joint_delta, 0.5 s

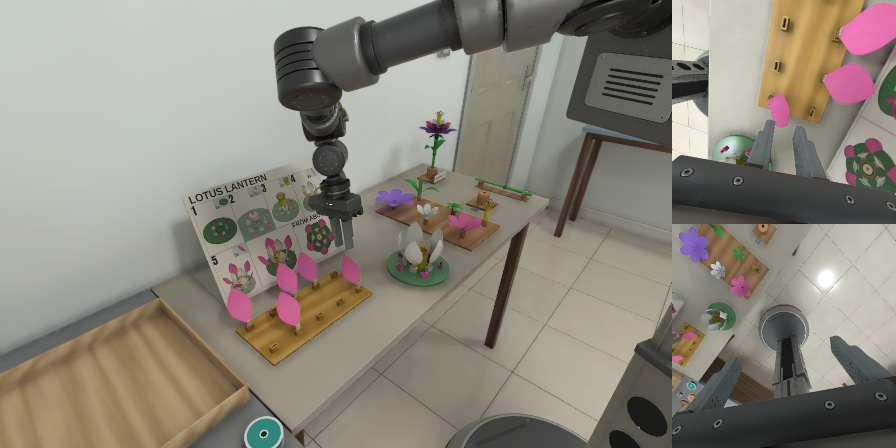R joints 138 28 -94 133 -71 43 -147, 341 -157 613, 0 0 -100, -20 -98 0, 110. L joints 64 52 -99 82 -65 -2 54, 421 426 127, -18 -9 -98, 89 42 -20, 24. Torso joints 928. Base. Camera -318 726 623, 82 -31 -49, -35 -94 0

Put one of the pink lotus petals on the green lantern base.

R500500500501500500500500 L466478497463533491488500 B500500500
